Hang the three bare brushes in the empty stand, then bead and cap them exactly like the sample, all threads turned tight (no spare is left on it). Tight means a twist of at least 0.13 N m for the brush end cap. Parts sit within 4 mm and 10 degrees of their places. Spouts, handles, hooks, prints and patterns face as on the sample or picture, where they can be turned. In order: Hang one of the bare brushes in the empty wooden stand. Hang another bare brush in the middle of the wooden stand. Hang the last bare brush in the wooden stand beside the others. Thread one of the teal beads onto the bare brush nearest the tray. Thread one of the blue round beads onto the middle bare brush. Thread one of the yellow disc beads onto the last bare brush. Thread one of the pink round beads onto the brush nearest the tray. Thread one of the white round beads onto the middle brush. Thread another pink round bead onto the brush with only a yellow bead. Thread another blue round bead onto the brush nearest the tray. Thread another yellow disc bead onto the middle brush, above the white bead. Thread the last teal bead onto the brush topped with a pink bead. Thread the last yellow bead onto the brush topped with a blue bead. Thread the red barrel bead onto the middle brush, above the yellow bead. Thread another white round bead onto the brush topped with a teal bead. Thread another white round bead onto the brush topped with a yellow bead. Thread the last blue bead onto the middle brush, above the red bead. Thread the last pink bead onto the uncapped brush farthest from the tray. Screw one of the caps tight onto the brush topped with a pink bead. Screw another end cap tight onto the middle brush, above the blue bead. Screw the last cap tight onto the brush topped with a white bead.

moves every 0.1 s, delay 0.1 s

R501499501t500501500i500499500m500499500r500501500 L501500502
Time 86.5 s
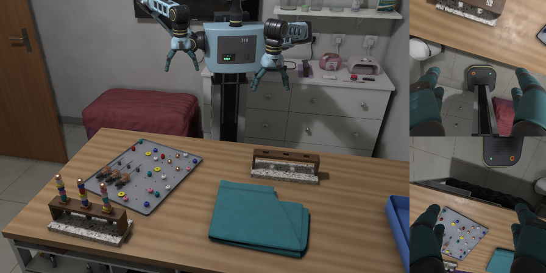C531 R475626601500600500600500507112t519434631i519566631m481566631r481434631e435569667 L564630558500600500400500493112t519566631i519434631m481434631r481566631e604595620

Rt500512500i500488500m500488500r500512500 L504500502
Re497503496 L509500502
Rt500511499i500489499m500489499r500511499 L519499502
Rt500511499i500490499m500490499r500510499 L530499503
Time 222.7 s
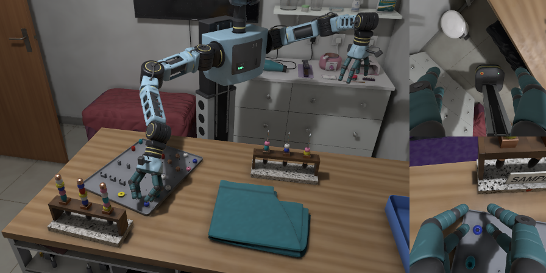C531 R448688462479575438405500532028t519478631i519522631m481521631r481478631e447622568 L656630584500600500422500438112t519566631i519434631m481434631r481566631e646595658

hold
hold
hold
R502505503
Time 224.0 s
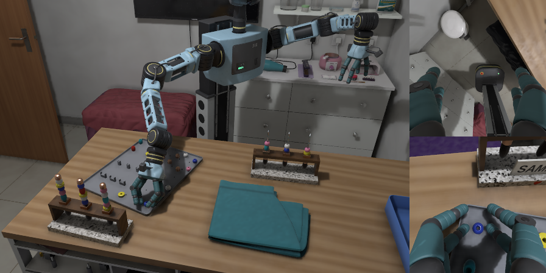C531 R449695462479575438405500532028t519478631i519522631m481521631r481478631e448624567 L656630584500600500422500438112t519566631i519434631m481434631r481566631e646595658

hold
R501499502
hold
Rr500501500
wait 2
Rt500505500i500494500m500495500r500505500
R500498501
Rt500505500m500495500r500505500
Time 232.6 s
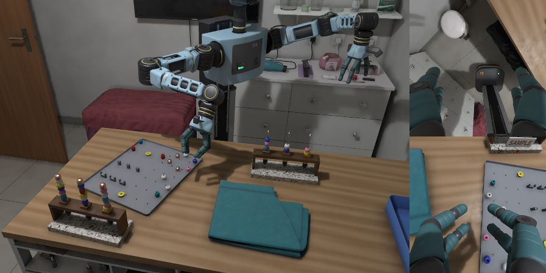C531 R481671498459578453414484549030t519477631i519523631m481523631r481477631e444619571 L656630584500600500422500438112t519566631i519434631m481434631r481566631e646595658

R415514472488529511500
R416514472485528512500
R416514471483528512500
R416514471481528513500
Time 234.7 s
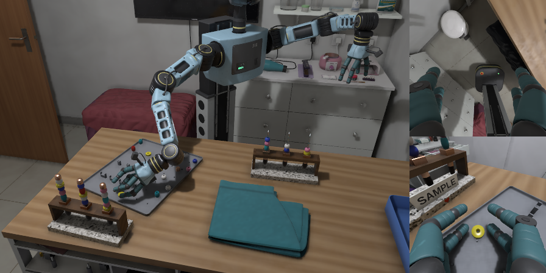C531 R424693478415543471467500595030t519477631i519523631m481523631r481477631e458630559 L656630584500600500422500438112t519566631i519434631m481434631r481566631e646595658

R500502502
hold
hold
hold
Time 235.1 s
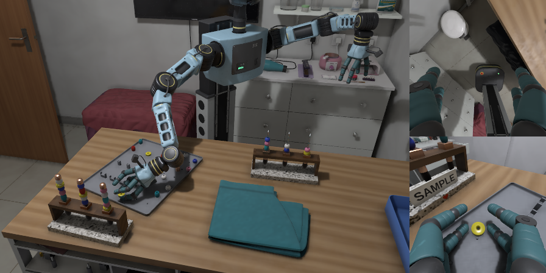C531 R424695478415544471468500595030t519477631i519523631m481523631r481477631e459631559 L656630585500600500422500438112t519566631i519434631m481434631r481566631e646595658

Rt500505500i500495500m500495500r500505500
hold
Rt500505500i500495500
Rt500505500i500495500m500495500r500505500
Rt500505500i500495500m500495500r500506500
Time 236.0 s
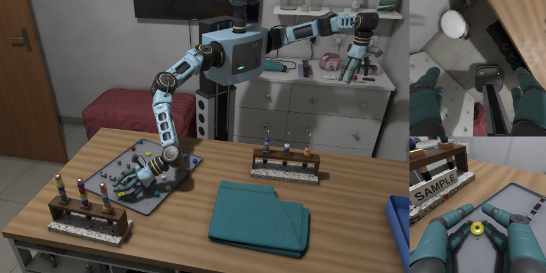C531 R424695478415544471467500595008t519488631i519512631m481518632r481480632e459631559 L656630585500600500422500438112t519566631i519434631m481434631r481566631e646595658

Rt500506500i500495500
Rt500505500i500495500r500502500
R500498501t500501499i500499499m500497499r500503499
R500492502t500503498i500494497m500492498r500508498
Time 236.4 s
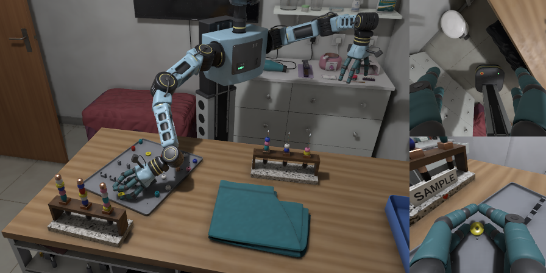C531 R424695478415544471468500595000t519494632i519508632m481517631r481480632e459631559 L656630584500600500422500438112t519566631i519434631m481434631r481566631e646595658

R502484502t500507496i500489494m500487495r500514495
R513475505501497499500t500509495i500485492m500483493r500518493
R528470508502494497500t500503498i500495497m500492497r500508497
R548468512504489496500t500501500i500498499m500495498r500504499
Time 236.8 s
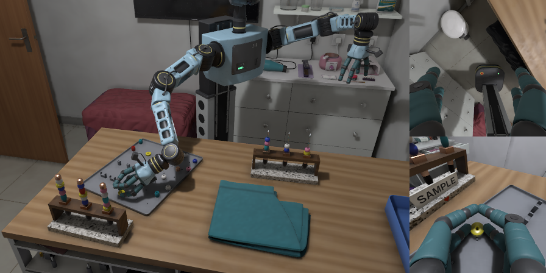C531 R426690478416545470466500594000t519495630i519506630m481516631r481482631e455628561 L656630584500600500422500438112t519566631i519434631m481434631r481566631e646595658

R564469516505485494500t500501500
R576470518505483494500t500501500i500498499
R581471520505482493500t500501499
R584471520505481494500
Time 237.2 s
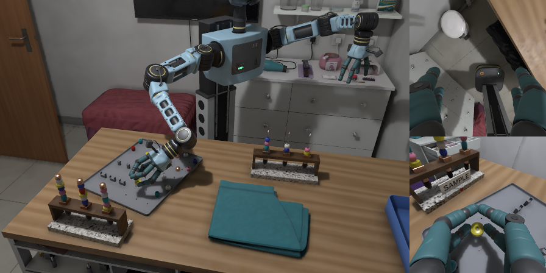C531 R442682482423551461454498589000t519494631i519507630m481517631r481481631e450624565 L656630585500600500422500438112t519566631i519434631m481434631r481566631e646595658

R584471520504481494500
R584471520503481495500i500497499
R584472520502481495500
R584472521502481496500
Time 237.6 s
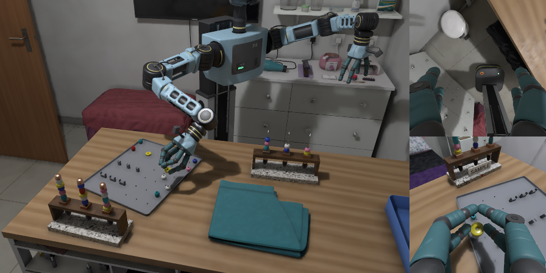C531 R469674487436557449437498578000t519494630i519507630m481517631r481481631e449623566 L656630584500600500422500438112t519566631i519434631m481434631r481566631e646595658

R585472521501481497500t500502499i500497499
R585472521500480497500e526499478
R585472521499480498500
R585472520498480498500t500502500
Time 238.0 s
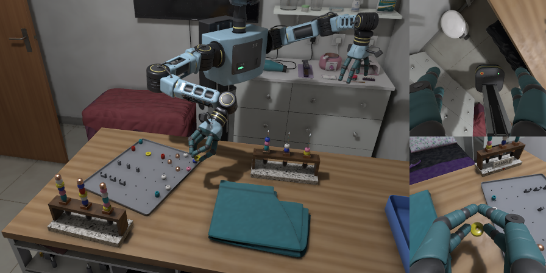C531 R495665493449560438422499563000t519494630i519507630m481517631r481481631e455623561 L656630584500600500422500438112t519566631i519434631m481434631r481566631e645595658

R585472520497480499500
R585473521496481500500
R584473521495481500500
R584473521494481501500t500502499e553493479
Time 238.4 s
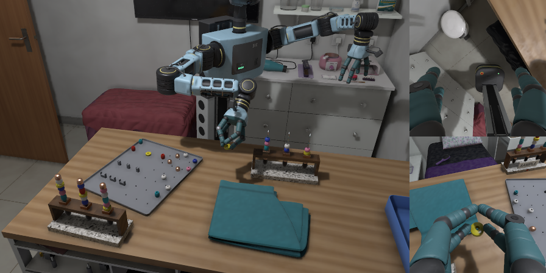C531 R522657499464559427411502545000t519494631i519507630m481517631r481481631e466623554 L656630584500600500422500438112t519566631i519434631m481434631r481566631e645595658

R584473521494480501500e555482483 Le499500498
R583473521493480502500e557470487
R582475520492481503500e559461492
R575482518492482503500e557460498
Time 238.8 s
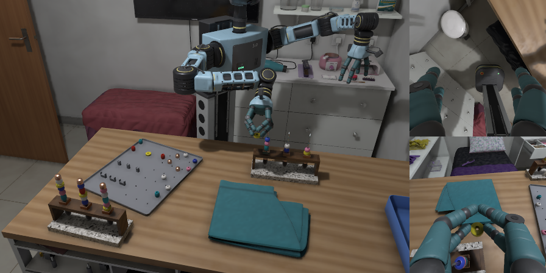C531 R552648506482553417403503523000t519494630i519507630m481517631r481481631e488615547 L656630584500600500422500438112t519566631i519434631m481434631r481566631e646595658

R566491516492484503500e552468502
R550499513493487502500
R535504509495491501500
R519504505
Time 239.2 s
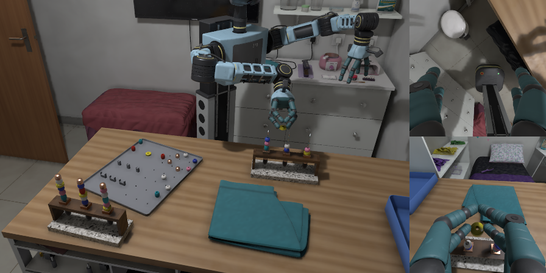C531 R572645510494545411400500507000t519494630i519507630m481517631r481481631e502608548 L656630585500600500422500438112t519566631i519434631m481434631r481566631e646595658

R509503503499497500500
hold
hold
hold
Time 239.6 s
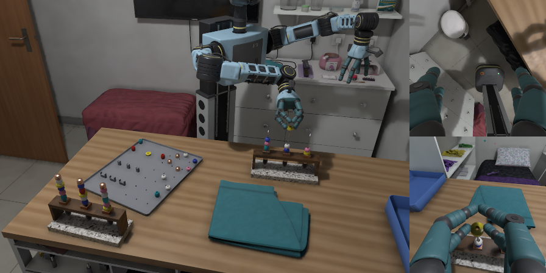C531 R576646511497544410400500504000t519494630i519507630m481517631r481481631e504608548 L656630585500600500422500438112t519566631i519434631m481434631r481566631e646595658

hold
hold
hold
R498500500
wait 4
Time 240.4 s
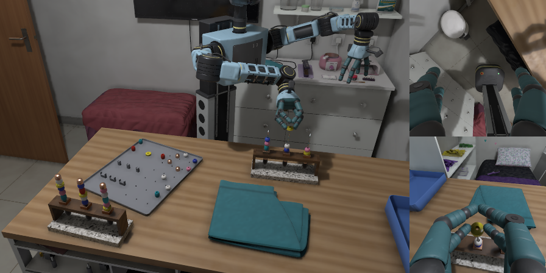C531 R576646511497544410400500504000t519494630i519507630m481517631r481481631e503608548 L656630585500600500422500438112t519566631i519434631m481434631r481566631e646595658

R499503501
R498508500
R498513500
R499518500
R499525501
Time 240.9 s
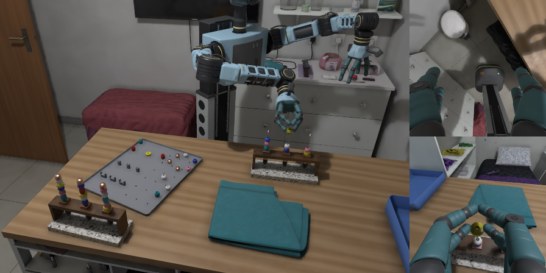C531 R575649510497544410400500504000t519494630i519507630m481517631r481481631e503609548 L656630585500600500422500438112t519566631i519434631m481434631r481566631e646595658

R500532501e507511499
R500532502e509506500
R499527501e510502501
R499517502
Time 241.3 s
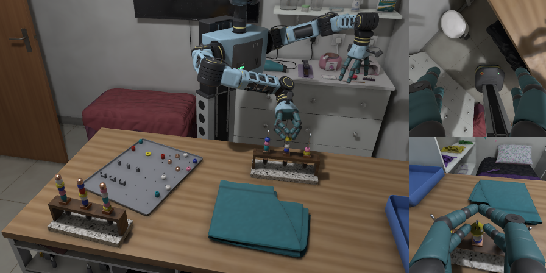C531 R576659510497544410400500504000t519494630i519507630m481517631r481481631e506612548 L656630585500600500422500438112t519566631i519434631m481434631r481566631e646595658

hold
hold
R499500501
hold
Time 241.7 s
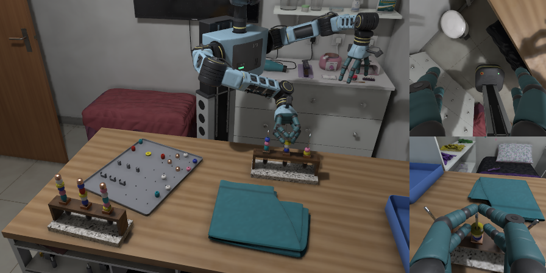C531 R576661511497544410400500504000t519494630i519507630m481517631r481481631e506611548 L656630585500600500422500438112t519566631i519434631m481434631r481566631e646595658

hold
hold
hold
hold
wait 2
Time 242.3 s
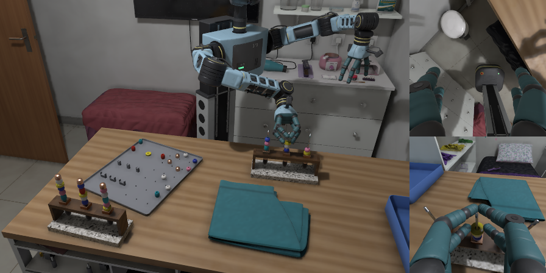C531 R575661511497544410400500504000t519494630i519507630m481517631r481481631e506611548 L656630585500600500422500438112t519566631i519434631m481434631r481566631e646595658

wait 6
Rt500499500i500500499m500496499r500504499
Rt500491501i500507501m500501500r500500499
Rt500486501i500513501m500505500r500497500
Rt500487500i500513501m500505500
R499499502t500492500
